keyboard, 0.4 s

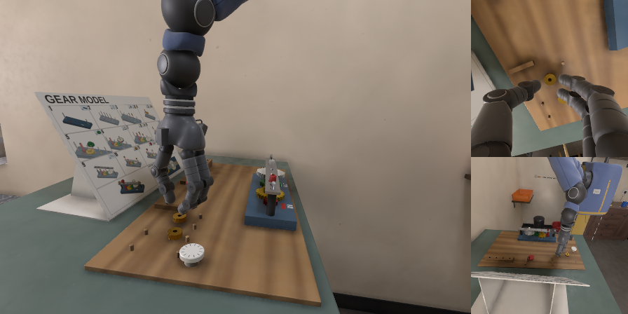R -108 209 458, 0 100 1, 85 0 -53, 31, tips 0 -27 176, 15 26 178, -15 26 178. Base. Camera 272, 1 24 97, 100 -6 0

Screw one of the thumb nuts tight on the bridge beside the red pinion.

> f19
